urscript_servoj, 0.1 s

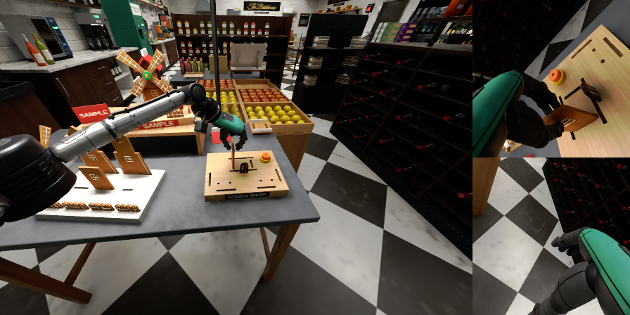R joints 85 135 -44 132 97 -80 43, 278 -487 293, 1 0 -100, 78 -62 1, 96, tips 15 -12 123, 21 106 124, 4 106 125, -13 107 122, -28 104 102. L joints 94 19 -79 66 101 -60 -48, 622 -36 125, 20 -3 -98, -7 100 -4, 15, tips 15 -31 125, 24 -62 126, 7 -62 125, -10 -40 66, -21 -39 59. Torso joints 209. Base. Head -4 30. Camera 164 -7 448, 77 -7 -63, -8 -100 1
servoj([1.4877, 2.3534, -0.7748, 2.3013, 1.6886, -1.4045, 0.7500]) # right
rq_move(0) # right
set_thumb([0.015, -0.012, 0.123]) # right
set_index([0.021, 0.106, 0.124]) # right
set_middle([0.004, 0.106, 0.125]) # right
set_ring([-0.013, 0.107, 0.122]) # right
set_little([-0.028, 0.104, 0.102]) # right
servoj([1.6424, 0.3349, -1.3763, 1.1565, 1.7567, -1.0444, -0.8342]) # left
rq_move(214) # left
set_thumb([0.015, -0.031, 0.125]) # left
set_index([0.024, -0.062, 0.126]) # left
set_middle([0.007, -0.062, 0.125]) # left
set_ring([-0.010, -0.040, 0.066]) # left
set_little([-0.021, -0.039, 0.059]) # left
set_torso([0.209])
set_base([0.000, 0.000, 0.0000])
set_head([-0.0778, 0.5173])

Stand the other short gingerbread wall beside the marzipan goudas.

servoj([1.6562, 0.3326, -1.3685, 1.1541, 1.7600, -1.0599, -0.8280]) # left
rq_move(196) # left
set_thumb([0.015, -0.026, 0.125]) # left
set_index([0.024, -0.067, 0.126]) # left
set_middle([0.007, -0.067, 0.125]) # left
set_ring([-0.010, -0.040, 0.065]) # left
